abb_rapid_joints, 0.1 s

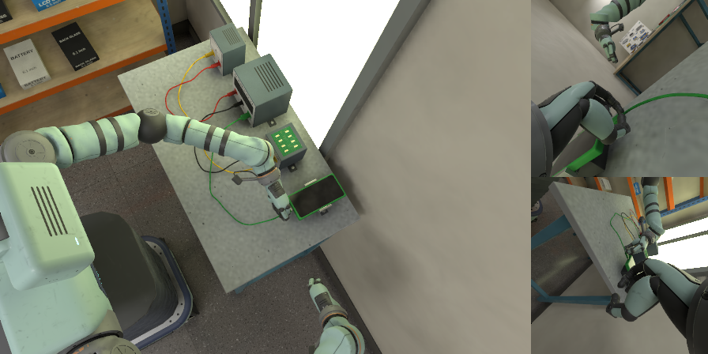R joints 46 70 -26 89 129 -78 -58, 561 -315 902, 38 4 -93, 0 100 4, 6, tips 15 26 90, 15 53 92, 5 36 62. L joints 70 21 -51 61 124 -55 -44, 578 -88 841, 0 -45 -90, -13 89 -44, 0, tips 14 -31 90, 16 -44 92, 5 -34 54. Torso joints 194. Base. Camera 325 -252 1971, 22 24 -94, 87 -48 9
T_ROB_R: MoveAbsJ [46.0,69.5,-25.6,88.9,128.8,-78.3,-58.4], vmax, fine, tool0;
T_ROB_R: g_MoveTo 6.0;
T_ROB_R: Set_thumb [14.6,26.0,90.3];
T_ROB_R: Set_index [14.7,52.8,91.8];
T_ROB_R: Set_middle [4.9,36.4,62.3];
T_ROB_L: MoveAbsJ [69.6,21.5,-50.8,60.6,123.9,-54.5,-44.4], vmax, fine, tool0;
T_ROB_L: g_MoveTo 0.0;
T_ROB_L: Set_thumb [14.1,-30.8,89.6];
T_ROB_L: Set_index [16.0,-43.8,92.3];
T_ROB_L: Set_middle [5.0,-33.7,54.0];
Set_torso [193.7];
Set_base [0.0,0.0,0.0];

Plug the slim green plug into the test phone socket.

T_ROB_R: MoveAbsJ [46.1,69.4,-25.7,88.7,128.8,-78.3,-58.4], vmax, fine, tool0;
T_ROB_R: Set_thumb [14.4,26.1,90.3];
T_ROB_R: Set_index [14.5,52.7,91.7];
T_ROB_R: Set_middle [4.9,36.5,62.5];
T_ROB_L: MoveAbsJ [70.0,20.8,-50.3,58.8,124.5,-55.3,-45.3], vmax, fine, tool0;
T_ROB_L: Set_thumb [15.0,-37.1,86.3];
T_ROB_L: Set_index [16.8,-38.8,89.7];
T_ROB_L: Set_middle [5.0,-33.6,54.0];
Set_base [0.0,-0.1,0.0];
